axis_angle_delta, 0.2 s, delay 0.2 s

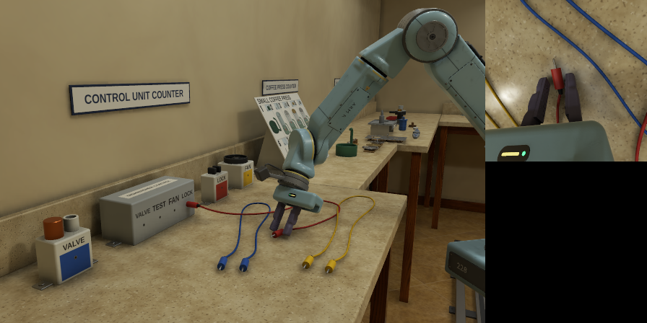R 615 -107 18, 46 30 -83, 55 -84 0, 25. Camera 867 686 336, -21 -95 -21, -98 22 0

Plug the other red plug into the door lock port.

position: -0.1 0.4 -0.3; rotation: -0.85 -0.53 0.00 0.7; gripper: 0.0
